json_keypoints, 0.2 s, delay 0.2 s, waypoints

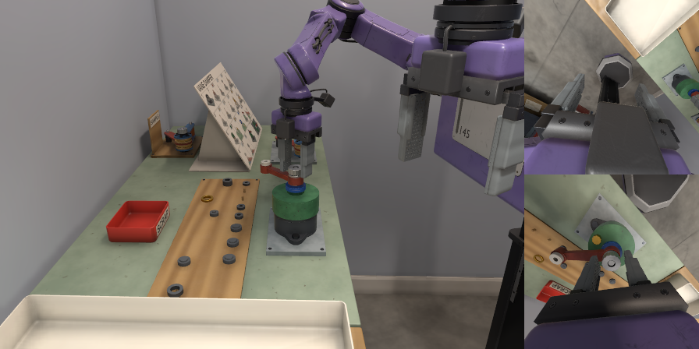R 442 -153 152, 0 0 -100, -65 76 0, 45. L 374 282 332, 0 0 -100, 38 -92 0, 94. Base. Camera 616 648 500, -11 -91 -41, -99 14 -3
{"right": {"points": [442.0, -153.0, 271.7, 463.5, -177.6, 151.8, 421.1, -128.6, 151.7]}, "left": {"points": [374.5, 281.3, 452.2, 396.2, 229.1, 332.0, 352.6, 334.4, 332.4]}, "base": [0.0, 0.0, 0.000]}

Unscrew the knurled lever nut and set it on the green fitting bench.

{"right": {"points": [442.2, -153.7, 271.9, 427.4, -182.7, 151.9, 456.9, -125.1, 151.8]}, "left": {"points": [374.4, 281.4, 452.3, 396.1, 229.2, 332.1, 352.5, 334.5, 332.6]}}
